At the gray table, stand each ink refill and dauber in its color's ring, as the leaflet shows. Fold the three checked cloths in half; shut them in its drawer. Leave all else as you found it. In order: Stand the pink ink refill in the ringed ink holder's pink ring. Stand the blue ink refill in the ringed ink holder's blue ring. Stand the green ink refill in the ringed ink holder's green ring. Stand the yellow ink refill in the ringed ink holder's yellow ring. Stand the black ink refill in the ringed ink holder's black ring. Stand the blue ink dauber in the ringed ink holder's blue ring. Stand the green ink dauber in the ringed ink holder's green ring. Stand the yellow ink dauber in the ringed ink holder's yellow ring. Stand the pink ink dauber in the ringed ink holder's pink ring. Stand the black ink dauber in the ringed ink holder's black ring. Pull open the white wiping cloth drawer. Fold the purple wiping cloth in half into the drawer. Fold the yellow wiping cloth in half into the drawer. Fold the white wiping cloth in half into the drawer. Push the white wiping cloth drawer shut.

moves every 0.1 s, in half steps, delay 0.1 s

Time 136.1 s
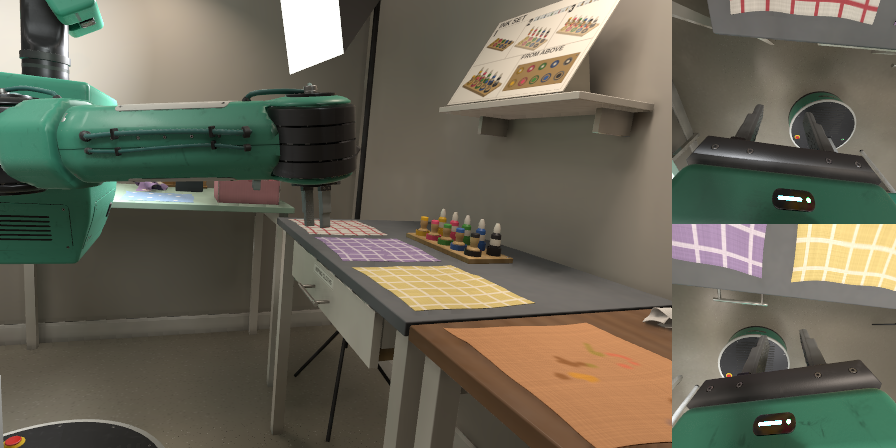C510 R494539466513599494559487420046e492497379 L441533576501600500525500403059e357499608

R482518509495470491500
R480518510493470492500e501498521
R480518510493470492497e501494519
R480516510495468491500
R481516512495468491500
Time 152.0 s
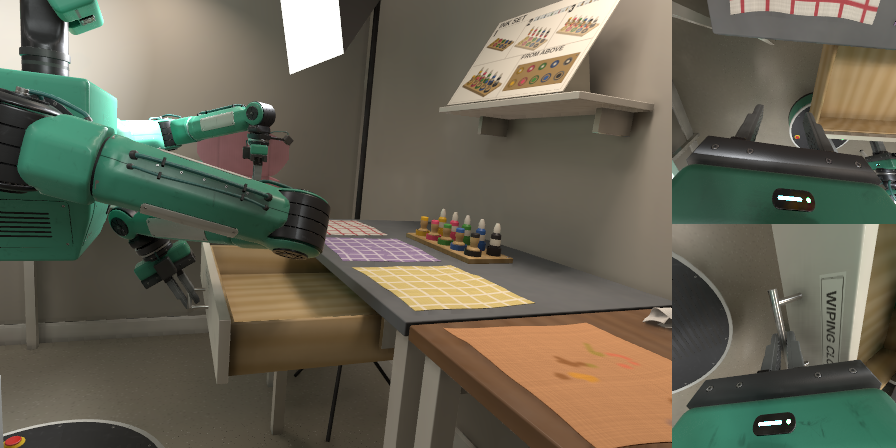C510 R430587470549585518580448529010e486530421 L441533576501600500525500403059e357498608

R485498493497500510500e504484500
R485498493497502510500e504484500
R485498493497502510500e504488499
R485498493497500510500e505488496
R485498493498500511500e503492492
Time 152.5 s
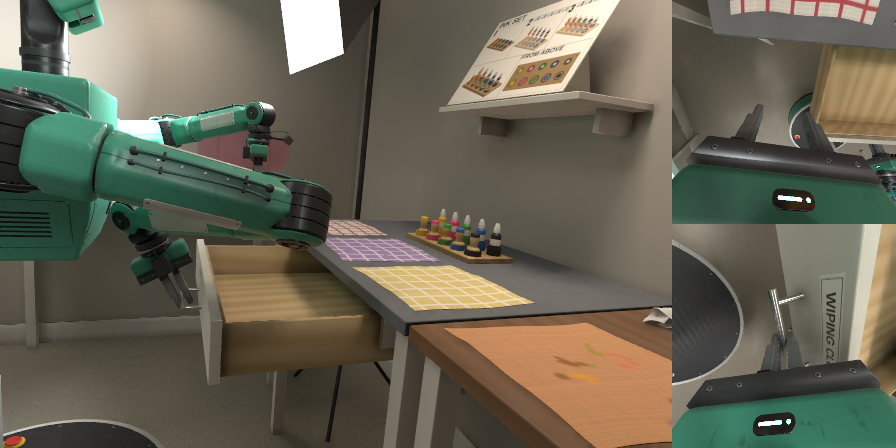C510 R427587469542590514584456530010e486526422 L441533576501600500525500403059e357498608

R486498492497502510500e505496492
R489498493498502507500e502498495
R492498495500500504500
hold
hold
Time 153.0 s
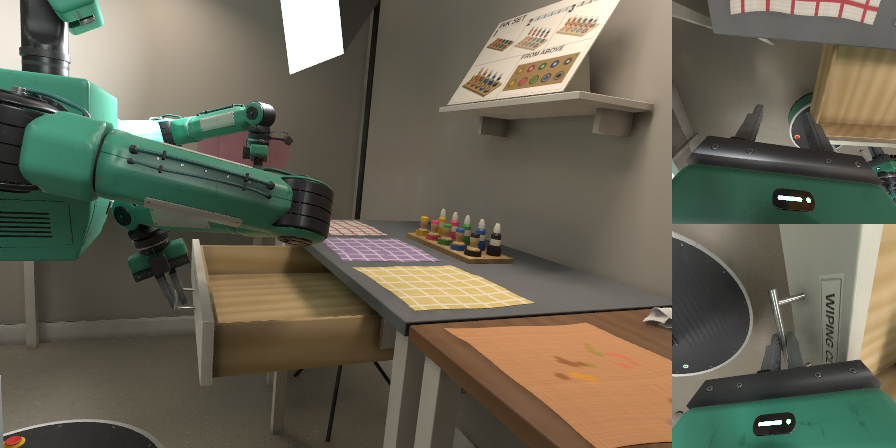C510 R424587468535593512587462531010e487525422 L441533576500600500525500403059e357498608

hold
R499498498500502500518
hold
hold
hold
hold
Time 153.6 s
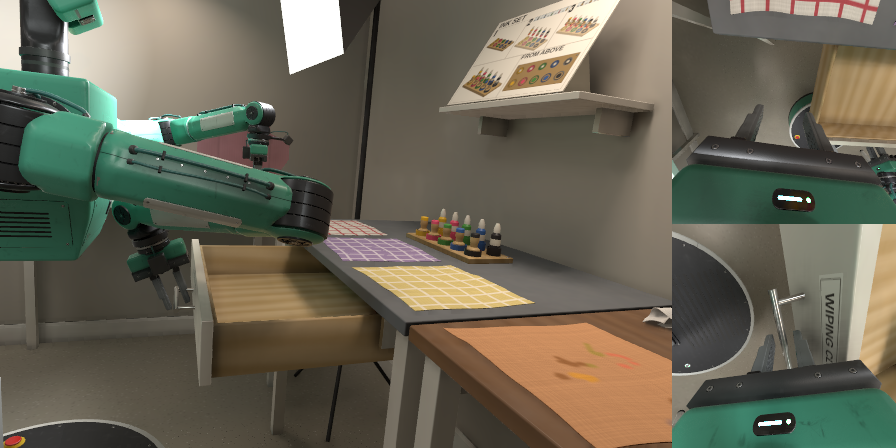C510 R424587468535593512588463531028e487525422 L441533576501600500525500403059e357498608

hold
R494486496500500504500 L506498493500504500500
R487468494499498509500e504470499 L515500490500510500500
R485450493497498514500e510456492 L525502486500518500500
R485436493494500517500 L533504485500522500500
R492428495493500520500 L539504483500524500500
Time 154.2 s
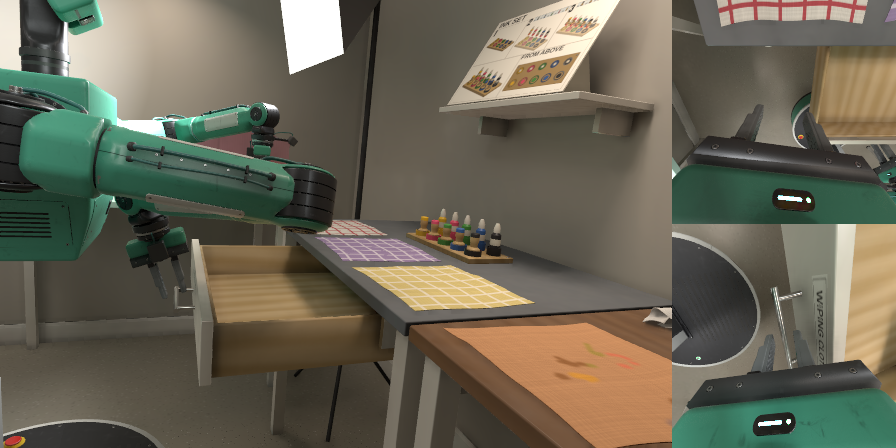C510 R422581467529595511589469532028e488520421 L444533575500600499518499402059e360498608

R499424496491500522503 L540504483502526499497
R511424500491500522500 L540504481502526499500
R521428505493500520500 L540504481500526500500
R542444510495500515500 L540504483499526498500
R559460514497502510500 L539504483499526498500
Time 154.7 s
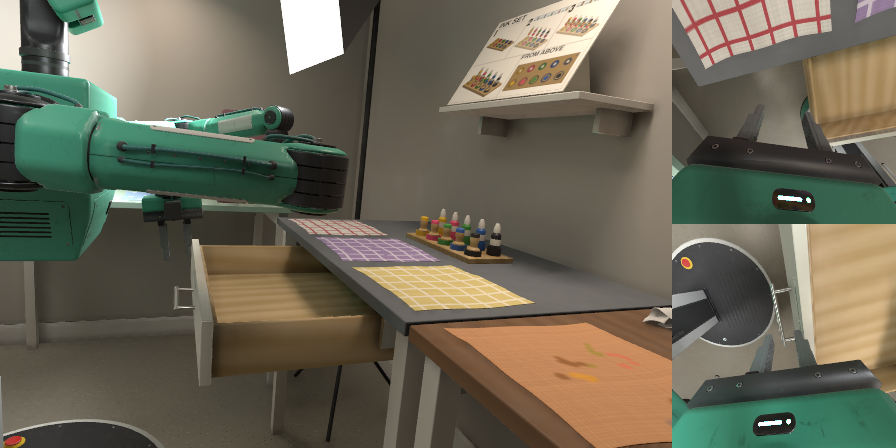C510 R424560467509599504594490533031e491510411 L456535570500600499491499400056e372498606

R570476516498502507500 L540504481502526499500
R573486517500502504504 L540504481502526499497
R575490518 L540504483500524500500
R575490518500502500504 L539504483500524500500e540498487
R575490518 L539504483500526500500e541494484
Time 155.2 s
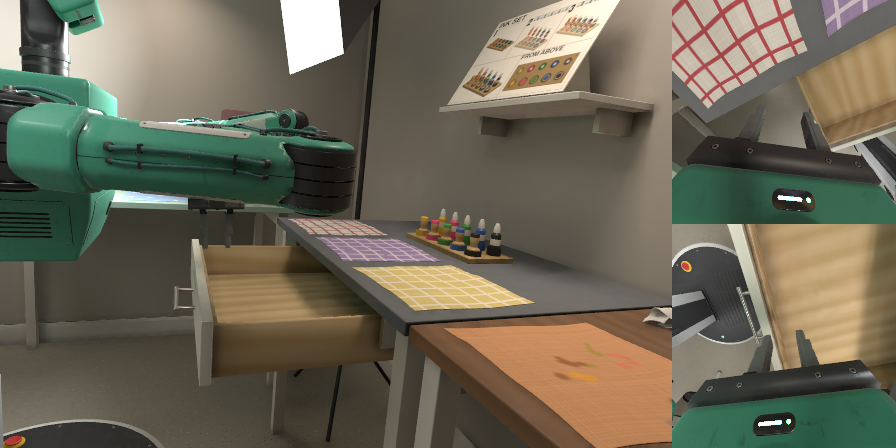C510 R443555472504600502595495532036e493508396 L467537566500600500468499405053e383498603

R575490517 L540504483499526498500
R575490517500500500500 L540504481501526497500
R575488518501502502500 L540502481502526499497
R575490518 L540504481500526500500
R575490518500502500504 L540506483500526500500
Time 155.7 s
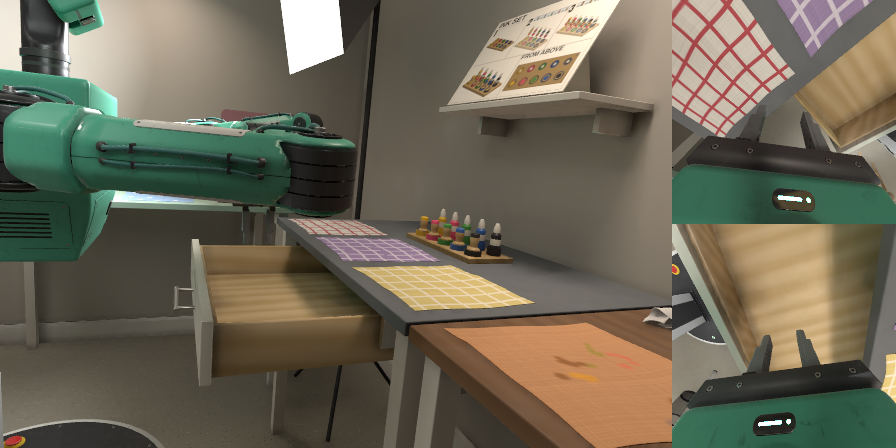C510 R464552477503600502595497531036e493507390 L478538561500600500446500416050e394498599

R575490518e502488499 L539506483502526499500
R575488518500502500500 L539504483502526499500
R575488518 L540502483499526498500
R575490518500500500503 L540504483499526498500
R575490518500500500500 L540504483500526500497
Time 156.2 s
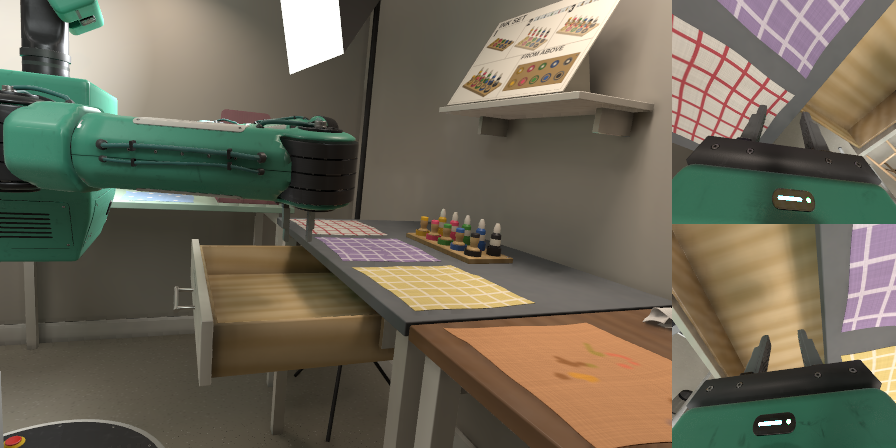C510 R485550482502600501595498530043e493505390 L489540557500600500427500432050e404499593

R573490517501502502500 L540504483500524500500
R575488517 L542506482502524499500
R575490518500502500500 L544510481501526497500e543496467
R574492521e500490534 L546514480499526498500e544498464
R572498522500500500503e499488537 L551516481500524500500e548508458
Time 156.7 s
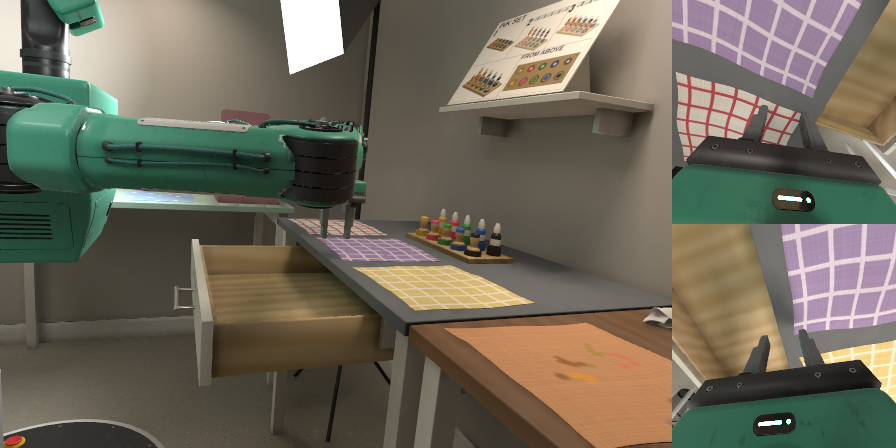C510 R506548487500600501596500529043e493505395 L501543553500600500413500451047e414499586

R573504524 L552520478502520499500
R572514526 L550526479501516497500
R569518530 L549528482499512498500
R564522529 L547528484500510500500
R559522527 L543526484502510499500
